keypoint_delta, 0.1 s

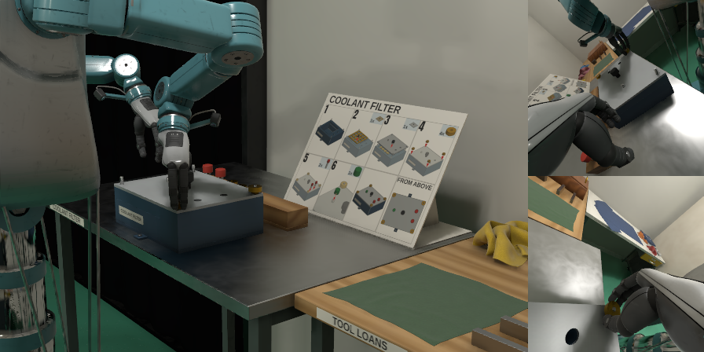R -167 404 1432, 0 100 0, 2 0 -100, 22, tips 15 29 124, 24 66 125, 7 67 125. L -275 388 1787, 0 100 0, -74 0 68, 50, tips 15 -14 124, 22 -79 125, 4 -79 125. Base. Camera 511, 0 24 97, 100 0 0

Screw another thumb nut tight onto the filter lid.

R500500500505500485495500515t501514496i499493498m500491497 L500500500496500503503500497t500500500i500500500m500499500
